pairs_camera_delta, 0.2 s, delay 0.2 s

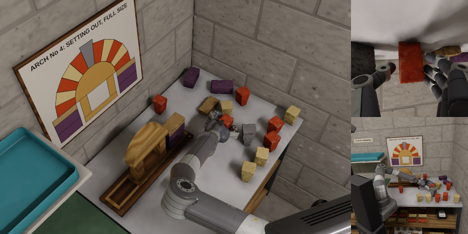R 235 33 1668, 40 -28 87, -85 -46 25, 65, tips 0 -45 176, 30 43 178, 0 43 178, -30 43 178. Base. Camera 1376, -1 -64 -77

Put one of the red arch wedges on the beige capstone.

position x=+5 y=+5 z=+14 rotation rx=+0.0 ry=-0.2 rz=-0.1 grip=-14 thumb thumb_x=+0 thumb_y=+9 thumb_z=-1 index index_x=+0 index_y=-7 index_z=-1 middle middle_x=+0 middle_y=-6 middle_z=-1 ring ring_x=+0 ring_y=-7 ring_z=-1 | base forward=+0 left=+0 turn_left=+0.0
